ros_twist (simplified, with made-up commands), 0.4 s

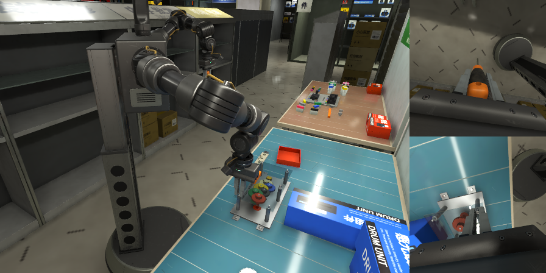R 349 -455 91, 0 0 -100, -74 67 0, 8. L 400 379 291, 0 0 -100, -69 -72 0, 33. Base. Camera 83 -1112 661, 18 87 -45, 98 -20 2

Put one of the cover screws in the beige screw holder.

right_twist: {linear: {x: 0.032, y: 0.049, z: 0.063}, angular: {x: 0.00, y: 0.00, z: 0.00}}
right_gripper: {position: 0.000}
left_twist: {linear: {x: 0.000, y: 0.000, z: 0.000}, angular: {x: 0.00, y: 0.00, z: 0.00}}
left_gripper: {position: 0.001}
cmd_vel: {linear: {x: 0.000, y: 0.000}, angular: {z: 0.000}}
